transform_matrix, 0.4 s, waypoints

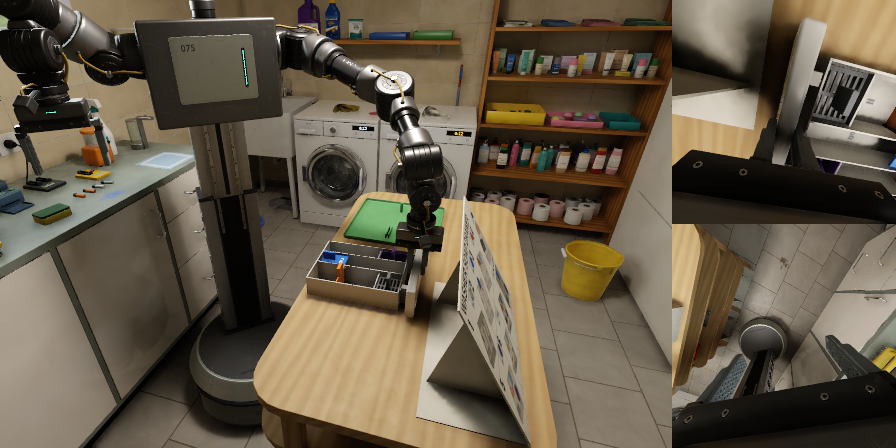R 403 -341 1226, 0 0 -100, 0 -100 0, 110. L 622 360 901, 0 1 -100, -65 -76 -1, 21. Base. Camera 1299 -148 1488, -81 34 -48, 40 92 -2
right matrix: 1.000 -0.001 -0.001 0.403 -0.001 -1.000 -0.001 -0.341 -0.001 0.001 -1.000 1.226; gripper: 0.110
left matrix: 0.758 -0.653 0.002 0.622 -0.653 -0.758 0.006 0.360 -0.002 -0.005 -1.000 0.901; gripper: 0.021
base: 0.000 0.000 0.000

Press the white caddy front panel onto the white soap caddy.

right matrix: 1.000 -0.001 0.000 0.402 -0.001 -1.000 -0.001 -0.342 0.000 0.001 -1.000 1.226
left matrix: 0.758 -0.652 -0.008 0.621 -0.652 -0.758 -0.003 0.360 -0.004 0.008 -1.000 0.898; gripper: 0.000
